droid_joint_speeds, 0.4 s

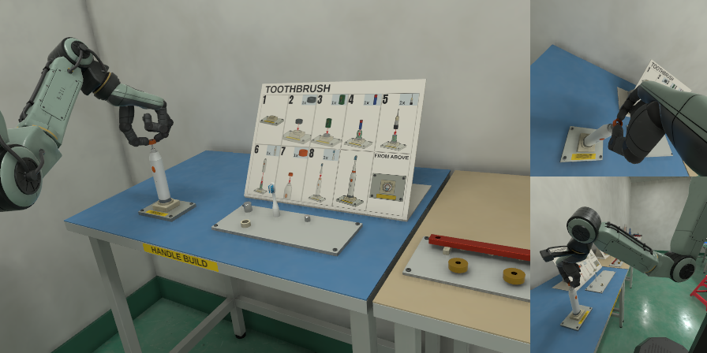R joints -44 6 116 -32 -95 42, 495 259 180, 4 -3 -100, 99 -16 4, 5, tips 23 38 128, 25 70 131, 8 54 76, -14 51 68. Torso joints 745. Camera 48 -705 445, 59 73 -35, 74 -66 -13

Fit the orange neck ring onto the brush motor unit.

[0.00, -0.05, -0.11, 0.00, 0.13, 0.08, 1.00, 0.000, 0.000, 0.000, 0.000, 0.000, 0.000, 0.000, 0.000, 0.000, 0.000, 0.000, 0.000, 0.000]
